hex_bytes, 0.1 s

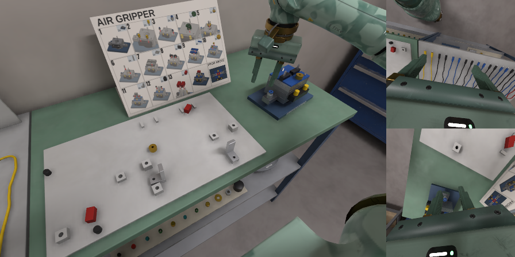R 198 312 459, -1 100 1, -92 -1 39, 38. L -447 195 -115, 0 100 0, -88 0 -48, 110. Base. Head -29 49. Camera 1318, 0 75 66, 100 0 0

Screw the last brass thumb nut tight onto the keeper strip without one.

8BD8CF8308047F871DA80800800800800800800000800800800800800
